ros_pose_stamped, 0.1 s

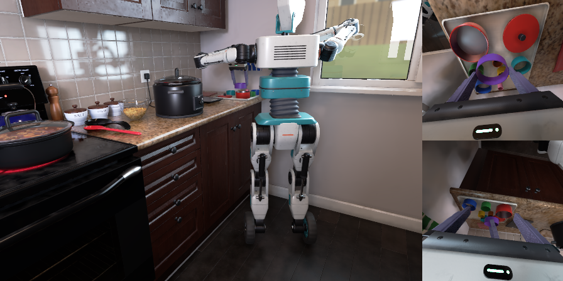R 367 -8 1084, 32 56 -77, -87 50 0, 128. L 484 223 1018, 30 -17 -94, 50 87 1, 92. Base. Camera -1555 357 1226, 95 5 -31, 4 -100 -3
right_pose: {position: {x: 0.3672, y: -0.0081, z: 1.0839}, orientation: {x: -0.470, y: 0.814, z: 0.173, w: 0.294}}
right_gripper: {position: 0.1280}
left_pose: {position: {x: 0.4842, y: 0.2229, z: 1.0181}, orientation: {x: 0.253, y: 0.951, z: -0.042, w: 0.171}}
left_gripper: {position: 0.0922}
base: {forward: 0.0000, left: 0.0000, turn_left: 0.000}

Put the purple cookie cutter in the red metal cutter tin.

right_pose: {position: {x: 0.3674, y: -0.0082, z: 1.0842}, orientation: {x: -0.470, y: 0.814, z: 0.172, w: 0.295}}
left_pose: {position: {x: 0.4465, y: 0.2190, z: 1.0182}, orientation: {x: 0.254, y: 0.951, z: -0.045, w: 0.168}}
left_gripper: {position: 0.0887}
base: {forward: -0.0001, left: 0.0000, turn_left: 0.000}
